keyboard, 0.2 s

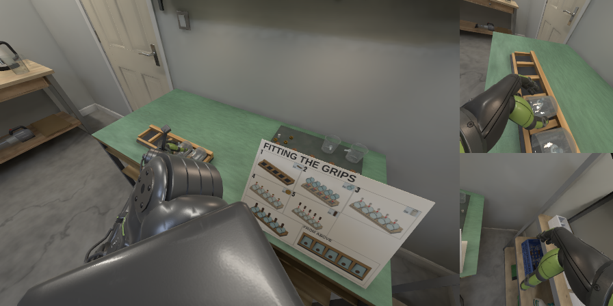R 521 109 -58, 0 100 0, 91 0 41, 96, tips 15 -12 123, 21 106 124, 4 106 125, -13 107 122, -28 104 102. L -232 535 553, 46 63 63, 85 -10 -52, 61, tips 15 -9 125, 24 -85 125, 6 -84 126, -10 -41 65, -22 -39 59. Base. Head 66 46. Camera 615, 0 72 69, 100 0 0

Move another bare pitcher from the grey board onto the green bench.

L> a1 r35 ring 0 1 1
